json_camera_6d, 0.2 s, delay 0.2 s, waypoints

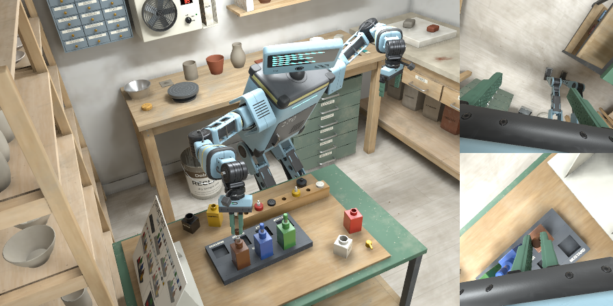R 24 265 1403, 5 98 21, -99 2 14, 15. L 755 -302 1945, 10 81 58, -78 43 -46, 110. Base. Camera 1238, -10 -81 -58
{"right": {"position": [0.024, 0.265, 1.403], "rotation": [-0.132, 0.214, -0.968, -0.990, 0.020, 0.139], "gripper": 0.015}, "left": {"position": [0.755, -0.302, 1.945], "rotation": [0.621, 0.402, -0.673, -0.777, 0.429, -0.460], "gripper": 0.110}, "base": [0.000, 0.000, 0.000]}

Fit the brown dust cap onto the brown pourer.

{"right": {"position": [0.026, 0.279, 1.415], "rotation": [-0.132, 0.215, -0.968, -0.990, 0.020, 0.139], "gripper": 0.000}, "left": {"position": [0.755, -0.302, 1.945], "rotation": [0.621, 0.402, -0.673, -0.777, 0.429, -0.460], "gripper": 0.110}, "base": [0.000, 0.000, 0.000]}
